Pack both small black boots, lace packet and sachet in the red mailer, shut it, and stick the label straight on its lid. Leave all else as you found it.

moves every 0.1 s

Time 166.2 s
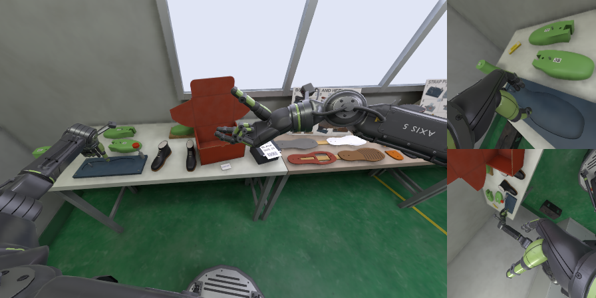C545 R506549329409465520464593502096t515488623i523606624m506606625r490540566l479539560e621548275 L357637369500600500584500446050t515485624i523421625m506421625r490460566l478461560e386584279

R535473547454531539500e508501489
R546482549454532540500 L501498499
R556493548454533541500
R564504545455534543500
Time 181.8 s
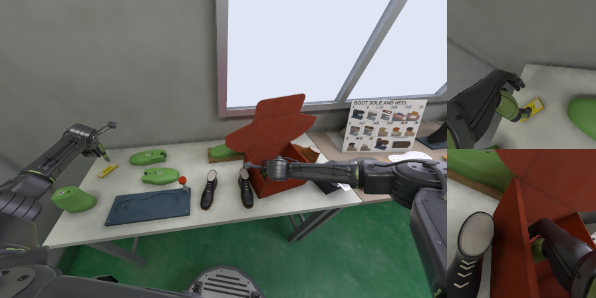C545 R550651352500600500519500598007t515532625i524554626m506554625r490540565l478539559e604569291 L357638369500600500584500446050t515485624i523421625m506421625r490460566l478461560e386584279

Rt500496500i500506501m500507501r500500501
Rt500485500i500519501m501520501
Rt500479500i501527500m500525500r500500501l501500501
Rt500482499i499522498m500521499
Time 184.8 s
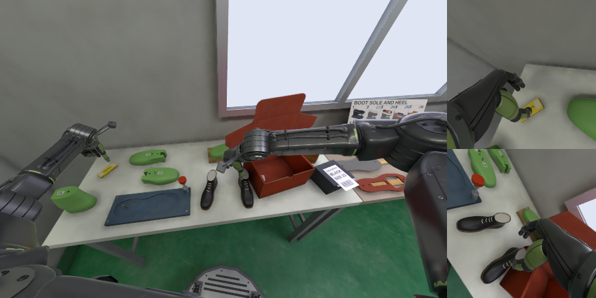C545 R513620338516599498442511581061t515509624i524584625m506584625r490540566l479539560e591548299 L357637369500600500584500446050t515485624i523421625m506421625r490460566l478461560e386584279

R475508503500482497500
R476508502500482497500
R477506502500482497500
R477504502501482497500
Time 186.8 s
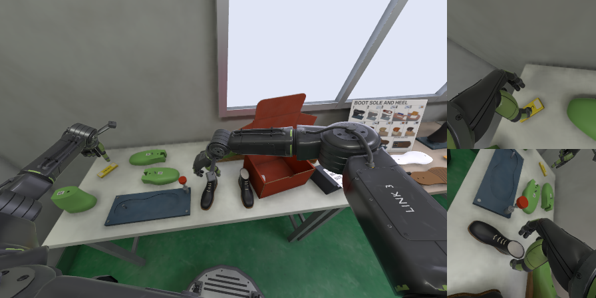C545 R489633343525596515405521523062t515508624i524585625m507585625r490540566l479539560e567558306 L357637369500600500584500446050t515485624i523421625m506421625r490460566l478461560e386584279

R504515497
R504513498e498506500
R503511498
R502506498
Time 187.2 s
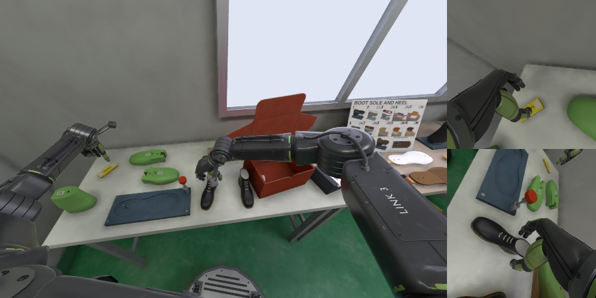C545 R490640343525596515405521523062t515508624i524585625m507585625r490540566l479539560e567561306 L357637369500600500584500446050t515485624i523421625m506421625r490460566l478461560e386584279

hold
R501499499
hold
Rt500505500i500494500m500495500
hold
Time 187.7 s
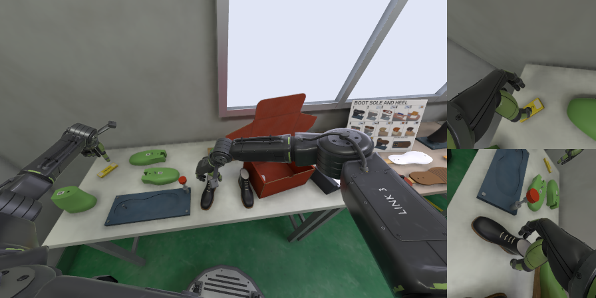C545 R490640343525596515405521523057t515510624i524582625m506583625r490540566l479539560e567562306 L357637369500600500584500446050t515485624i523421625m506421625r490460566l478461560e386584279

Rt500505500i500494500m500495500
Rt500504500i500495500m500495500
Rt500504500i500495500m500495500
Rt500504500i500495500m500495500
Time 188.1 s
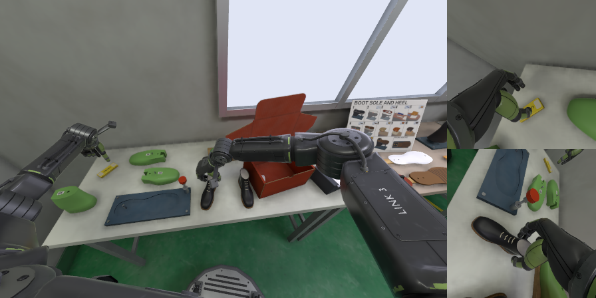C545 R490640343525596515405521523047t515515624i524576625m506577625r490540566l479539560e567562306 L357637369500600500584500446050t515485624i523421625m506421625r490460566l478461560e386584279

Rt500504500i500496500m500495500
Rt500504500i500496500m500495500
Rt500504500i500496500m500495500
Rt500504500i500496500m500495500
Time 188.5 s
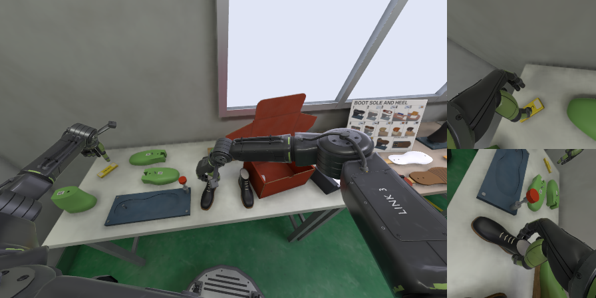C545 R490640343525596515405521523037t515520624i524571625m506571625r490540566l479539560e567562306 L357637369500600500584500446050t515485624i523421625m506421625r490460566l478461560e386584279

Rt500504500i500501500m500495500
Rt500499500m500495500
Rt500505499i500497500m500498499
Rt501517496i499491498m500494497r500500498l500501498
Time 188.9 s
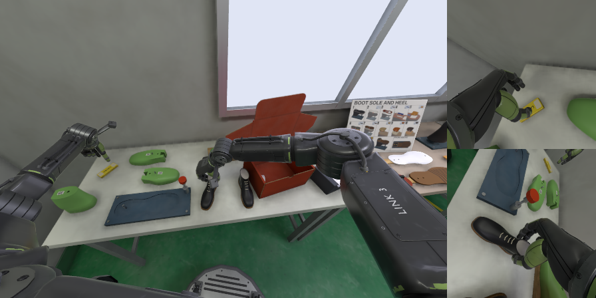C545 R490640343525596515405521523035t515520625i524571625m506567626r490540566l479539560e567562306 L357637369500600500584500446050t515485624i523421625m506421625r490460566l478461560e386584279

Rt502528492i498487497m499489495r500500497l500500497
Rt503529492i498487497m499487495r500500497l501500497
R501497499i499486497m499486495r500500497l501500497
R500488499t503526492i499486496r500500497
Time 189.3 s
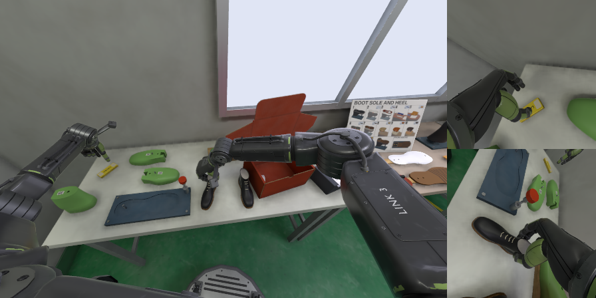C545 R490640343525596515405521523028t515525624i523569625m506567625r490540562l479539556e567562306 L357637369500600500584500446050t515485624i523421625m506421625r490460566l478461560e386584279

R498477499m500486494r500500497l500500498
R497464500i498486496r500500497l500500498
R500457499500503500500e503475499
R514457497500509500500t502525492r500501498l500501498e512470497
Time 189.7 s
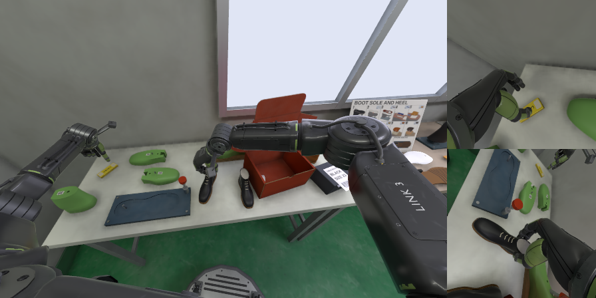C545 R489627343525596515405521524027t515525624i524568625m507566625r491540559l479539554e569554305 L357637369500600500584500446050t515485624i523421625m506421625r490460566l478461560e386584279

R530461494500514500500e526470493
R541465493500517500500e532473490
R545469493500519500500r499501498l500501499e534476487
R548474494500519500500e535478484
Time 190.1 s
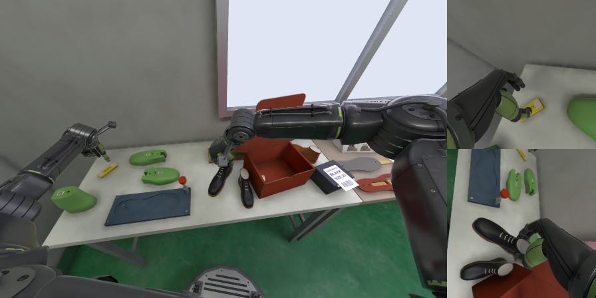C545 R505612341528596509414521547027t515525624i524568625m507566625r490541557l479540552e582542301 L357637369500600500584500446050t515485624i523421625m506421625r490460566l478461560e386584279

R549478494500519500500
R550482495499519500500r500502499l500501499 L500500497
R551485496499519499500 L501500494
R552488498499519499500e530492479
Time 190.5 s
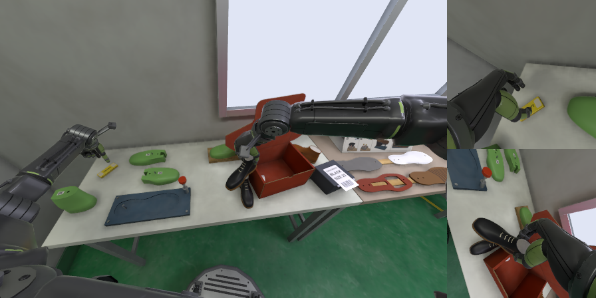C545 R526604339529596500431521569027t515525624i524568625m507566625r490543556l478542551e598536292 L357638368500600500584500446050t515485624i523421625m506421625r490460566l478461560e386584278

R552489501500519500500e528493478
R552492505500518500500e526497479
R552495510500518499500e522501482
R549500518500518499500e515504488
